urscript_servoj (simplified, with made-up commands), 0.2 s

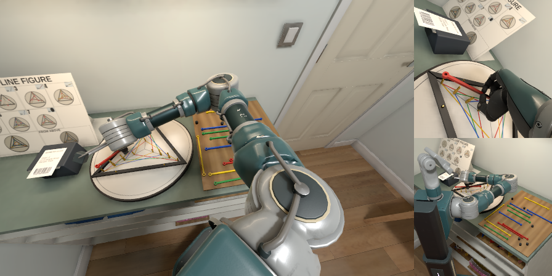R joints 84 38 -94 113 39 -74 82, 568 -39 54, 11 1 -99, 99 2 11, 0, tips 18 38 106, 19 55 108, 6 44 65, -10 40 59, -21 38 54. Torso joints 623. Base. Head -45 51. Camera 107 -57 518, 44 -44 -78, -71 -71 0
servoj([1.4589, 0.6636, -1.6439, 1.9637, 0.6786, -1.2995, 1.4377])
rq_move(255)
set_thumb([0.018, 0.038, 0.106])
set_index([0.019, 0.055, 0.108])
set_middle([0.006, 0.044, 0.065])
set_ring([-0.010, 0.040, 0.059])
set_little([-0.021, 0.038, 0.054])
set_torso([0.623])
set_base([0.000, 0.000, 0.0000])
set_head([-0.7844, 0.8917])

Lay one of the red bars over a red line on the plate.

servoj([1.4325, 0.6606, -1.6538, 1.9544, 0.6459, -1.2865, 1.4476])
set_thumb([0.020, 0.054, 0.096])
set_index([0.022, 0.040, 0.097])
set_middle([0.006, 0.044, 0.066])
set_ring([-0.010, 0.040, 0.058])
set_little([-0.020, 0.038, 0.055])
set_head([-0.7820, 0.8911])
